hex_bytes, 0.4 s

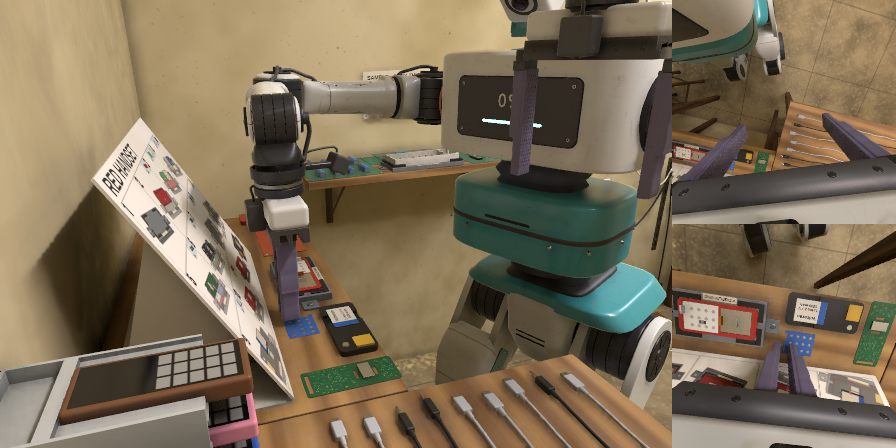R -79 338 604, 0 100 0, 27 0 -96, 14. L 258 139 520, 0 100 0, 62 0 -78, 128. Base. Camera 358, -1 34 94, 100 4 0

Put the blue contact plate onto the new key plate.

7FA803843800800800FFF800800800800800800000800800800
